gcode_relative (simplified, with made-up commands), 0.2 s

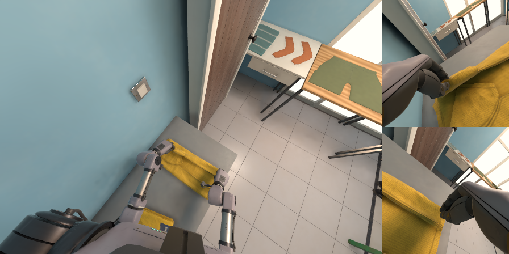R 272 -155 58, 8 -3 -100, 94 -32 9, 0, tips 14 42 124, 21 53 126, 5 54 125, -11 52 122, -29 53 110. L 347 190 98, 10 -15 -98, -92 37 -15, 0, tips 16 -48 120, 22 -61 126, 5 -57 125, -11 -52 122, -29 -53 109. Base. Camera 214 14 970, 35 9 -93, 25 -97 0

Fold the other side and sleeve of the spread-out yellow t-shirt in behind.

T1 G91 G1 X0.5 Y0.2 Z-0.5 A0.2 B0.3 C0.0 S7.4
T1 M100 (thumb) -0.4 -4.3 0.1
T1 M100 (index) 0.5 3.0 0.4
T1 M100 (middle) 0.0 2.1 0.0
T1 M100 (ring) -0.5 2.5 0.0
T1 M100 (little) 0.0 2.7 0.0
T2 G91 G1 X-6.2 Y2.4 Z-6.6 A0.1 B-0.4 C0.0 S0.0
